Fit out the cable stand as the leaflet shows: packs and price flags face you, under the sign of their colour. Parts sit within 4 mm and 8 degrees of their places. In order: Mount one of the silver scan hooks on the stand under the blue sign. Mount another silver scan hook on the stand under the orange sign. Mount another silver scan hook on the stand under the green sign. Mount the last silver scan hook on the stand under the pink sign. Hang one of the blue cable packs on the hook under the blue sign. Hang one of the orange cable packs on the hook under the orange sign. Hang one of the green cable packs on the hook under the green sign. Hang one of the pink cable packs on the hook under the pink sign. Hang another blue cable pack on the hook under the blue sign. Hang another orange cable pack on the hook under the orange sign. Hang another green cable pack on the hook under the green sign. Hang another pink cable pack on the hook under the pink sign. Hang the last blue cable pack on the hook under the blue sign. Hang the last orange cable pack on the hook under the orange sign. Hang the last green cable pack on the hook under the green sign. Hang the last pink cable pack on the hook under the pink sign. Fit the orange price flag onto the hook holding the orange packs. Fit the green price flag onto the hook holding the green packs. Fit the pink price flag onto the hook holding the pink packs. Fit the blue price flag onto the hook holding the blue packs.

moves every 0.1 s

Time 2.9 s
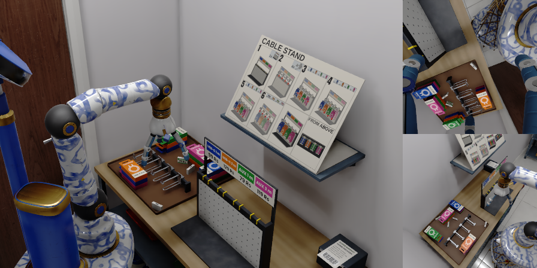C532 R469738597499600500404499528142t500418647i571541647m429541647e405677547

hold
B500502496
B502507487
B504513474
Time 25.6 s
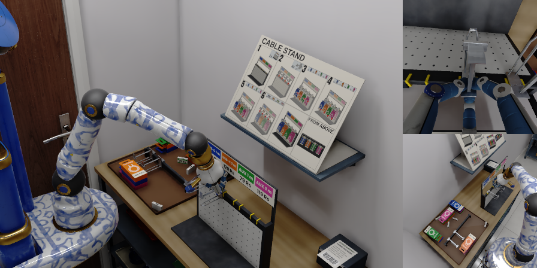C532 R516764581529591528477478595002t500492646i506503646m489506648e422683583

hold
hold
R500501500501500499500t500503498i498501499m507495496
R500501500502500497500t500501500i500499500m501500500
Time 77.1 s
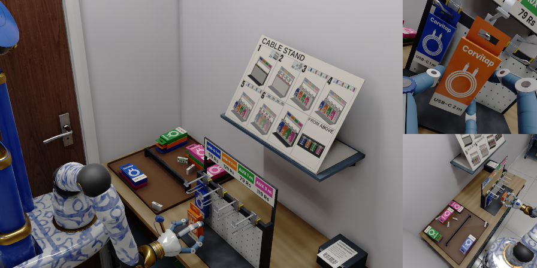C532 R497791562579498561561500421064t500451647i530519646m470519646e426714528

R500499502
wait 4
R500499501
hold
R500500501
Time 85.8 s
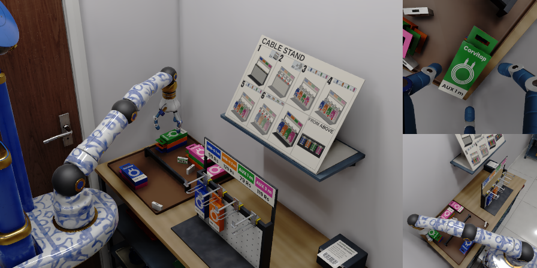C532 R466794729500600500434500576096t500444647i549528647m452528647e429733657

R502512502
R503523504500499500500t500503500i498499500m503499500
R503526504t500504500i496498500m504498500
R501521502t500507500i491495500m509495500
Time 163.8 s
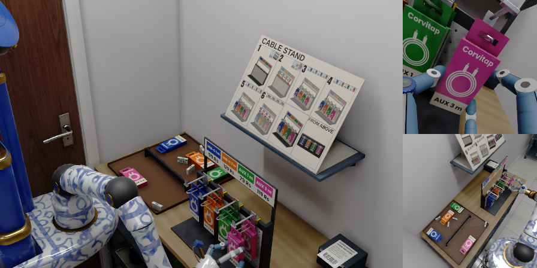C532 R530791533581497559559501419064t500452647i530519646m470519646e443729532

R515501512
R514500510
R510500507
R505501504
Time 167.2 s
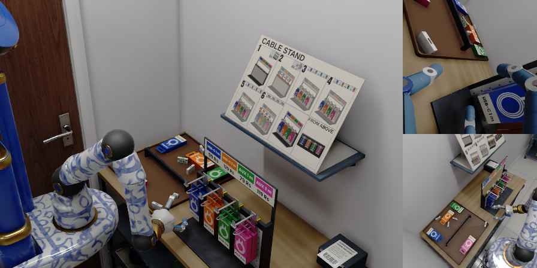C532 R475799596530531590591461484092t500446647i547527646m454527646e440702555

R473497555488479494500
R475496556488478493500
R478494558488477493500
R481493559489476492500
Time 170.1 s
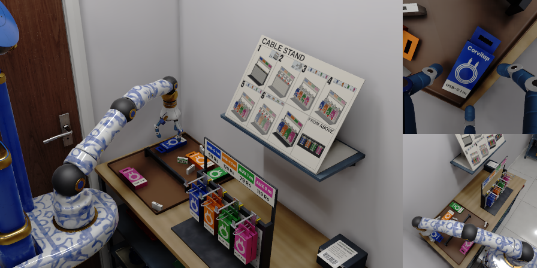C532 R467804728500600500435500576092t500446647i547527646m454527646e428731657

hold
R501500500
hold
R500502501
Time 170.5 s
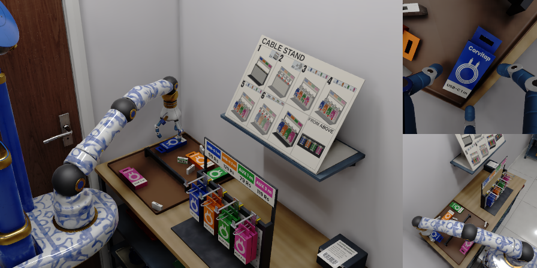C532 R467804728500600500435500576092t500446647i547527646m454527646e428731657

R498512504500499500500
R497520507
R498519505500499500500
R499514502
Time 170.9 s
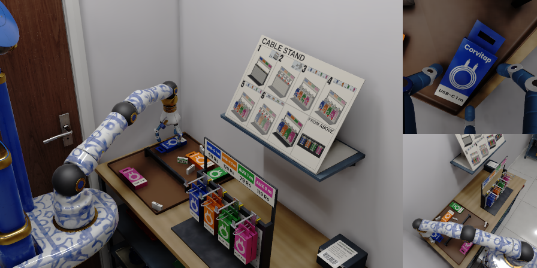C532 R466811730500600500434500575092t500446647i547527646m454527646e428737659

R500509501
R501505500
R504501495
R506500492
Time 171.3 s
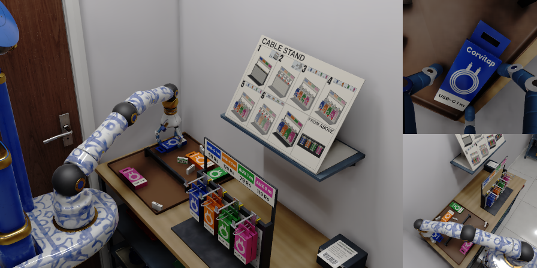C532 R467813728500600500434500575092t500446647i547527646m454527646e429737658

R505501495
R502502499
R499503501
R499504501
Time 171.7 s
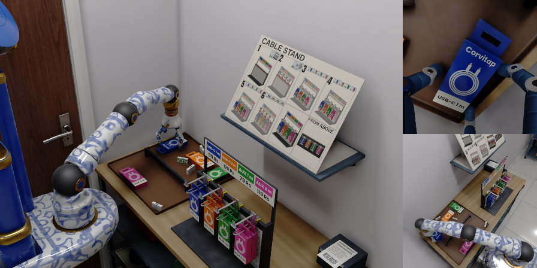C532 R468815728500600500434500575092t500446647i547527646m454527646e429736658

hold
hold
Rt500504500i497498500m503498500
Rt500509500i495498500m505497500
Rt500505500
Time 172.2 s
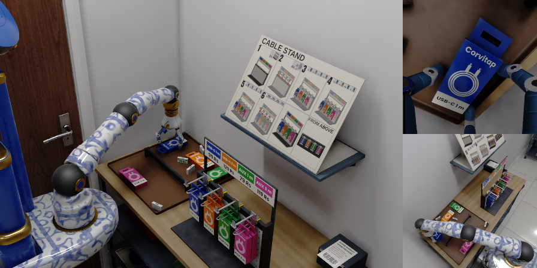C532 R468815728500600500434500575086t500449647i545526646m456525646e429737658

Rt500505500i495498500m505497500
Rt500499500i496497500m504497500
Ri496497500m500500501
Rt500503500m503498500
Rt500509499i492495499m509495499
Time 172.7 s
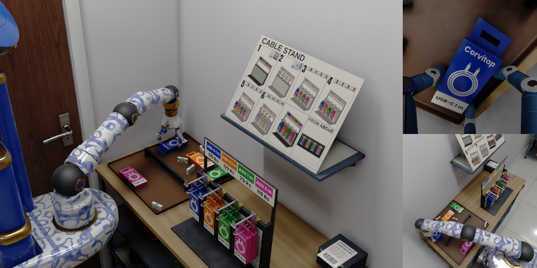C532 R468815728500600500434500575078t500452647i540523646m460523647e429737658

Rt500513498i487492498m515491497
Rt500513498
R500497499t500516498i489490498m510491498
R500485499t500517497i494490498m505491498
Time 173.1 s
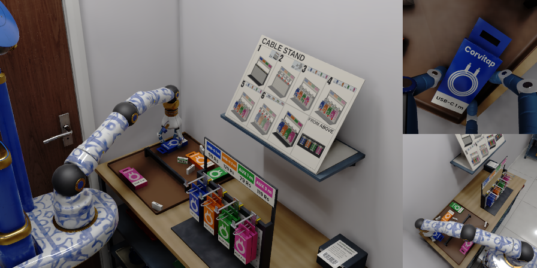C532 R468814728500600500434500575064t500453647i530522646m471522645e429736658

R500474500t500515498m502490499
R499471500i498490499m501489499
R499476499
R500486499i500489499m501489499
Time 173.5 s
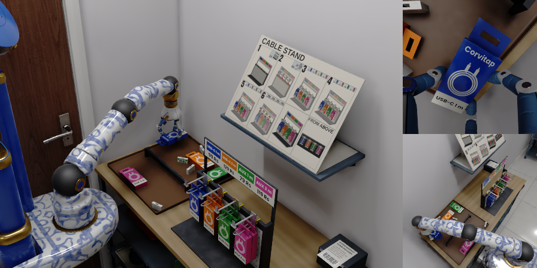C532 R468803728500600500434500575063t500453647i529521646m470520646e428733657

hold
R500500500
hold
R500498498501501501500t500516497i501489498m499489498
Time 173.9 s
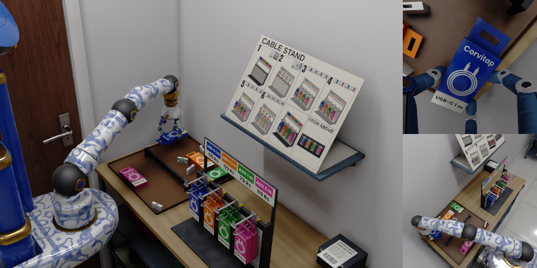C532 R468803728500600500434500575064t500452647i530520646m470520646e429733657

R502491490506505507500
R503484480512510512500
R503482471515514516500i494494498m507494498e515451458
R502484467516516519500e516457453
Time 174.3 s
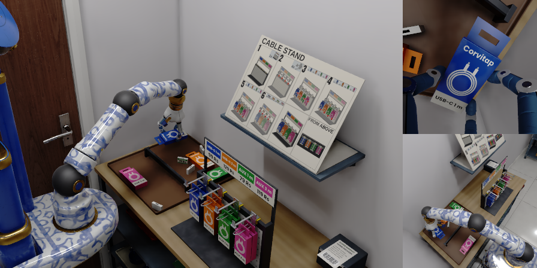C532 R468797719483597519450475583063t500452647i530520645m471520645e433717645

R502486464516518520500
R502487462515519520500
R500488460515519519500i495491498m505491498
R498490458515519519500
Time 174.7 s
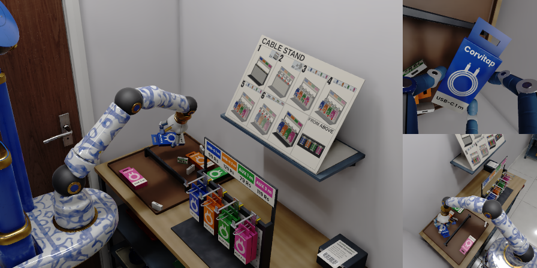C532 R468791704467582547486446583063t500453646i529521645m472521645e439703623

R498491454514520519500
R497491452513521518500
R496492450512522518500
R495494448511523518500
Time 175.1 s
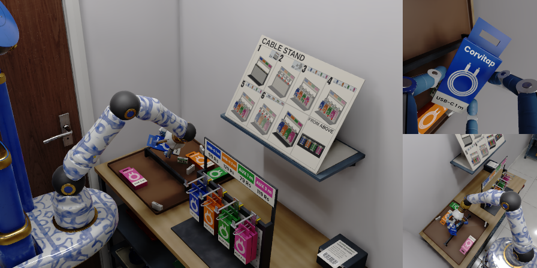C532 R466787683469562572528433569063t500453646i529521645m472521645e439695601

R495497446511523517500m504490498
R495498445511523517500
R497500443511523516500
R498503441511523515500
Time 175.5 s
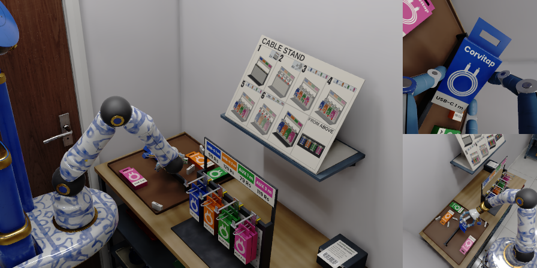C532 R465786659486543589564435541063t500453646i529521645m471521645e435690584

R500505441512522515500
R502506442512521514500
R504506442512521513500i496490498m504490498
R505507442512520512500
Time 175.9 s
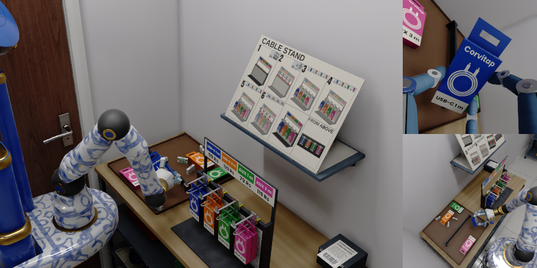C532 R467787634511526596584446505063t500453646i529521645m471521645e435693569

R506508442513520512500
R507508443513521512500
R507507444513521511500
R507508444514522510500
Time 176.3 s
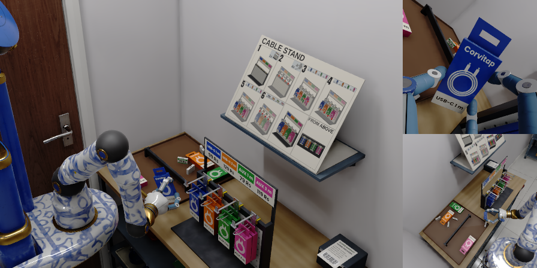C532 R471790609539511592587464468063t500453646i529521645m471521645e436701552

R508507444514523510500
R510506446514524510500
R514504451514524510500
R519501456514524509500
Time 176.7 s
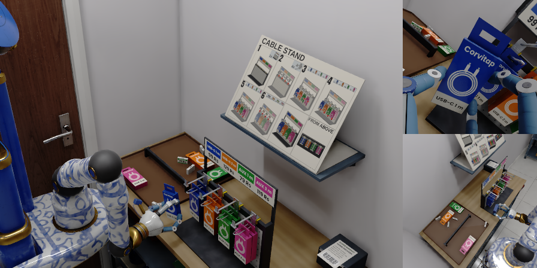C532 R478792586568502573573487433063t500453646i529521645m471521645e433709538

R522498468512521508500
R521497480509515506500
R513498492504508504500i495493498m506492498
R505499498501503501500
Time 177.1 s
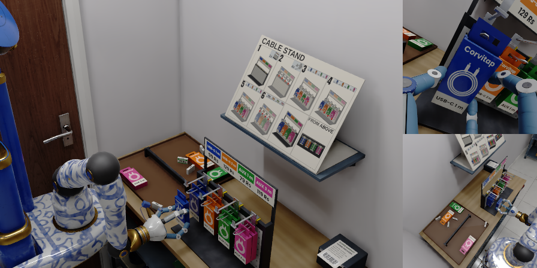C532 R485791578580501559559500420063t500453646i529521645m471521645e431709536

hold
hold
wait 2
R499499501
R499499502
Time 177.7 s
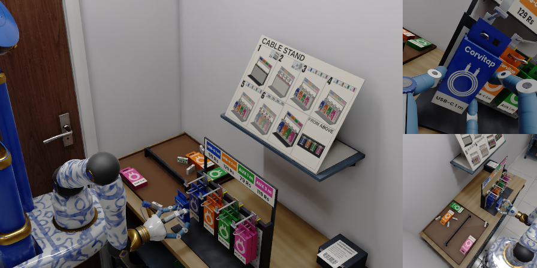C532 R485791578581500559559500419063t500453646i528522645m472521645e431709536

hold
hold
hold
R503499503
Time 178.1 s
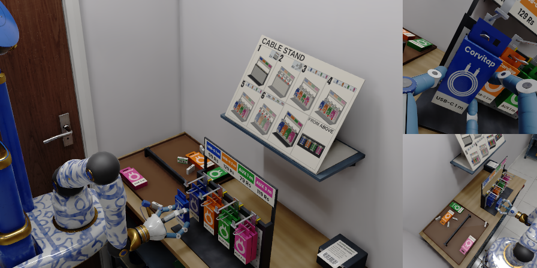C532 R485791578581500559559500419063t500453646i528522645m472521645e431709536

R507499507501499500500
R508499507i496491499
R507499506
R507500506
